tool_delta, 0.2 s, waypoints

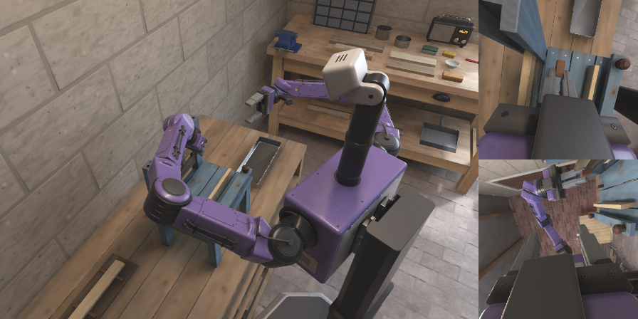R 38 786 1077, -64 0 -77, 0 100 0, 66. L -144 870 956, 20 88 44, 91 0 -42, 11. Base. Camera 1196, 0 69 72, 100 0 0

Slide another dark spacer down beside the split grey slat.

R501500501 L471518558500500500489 B500500500
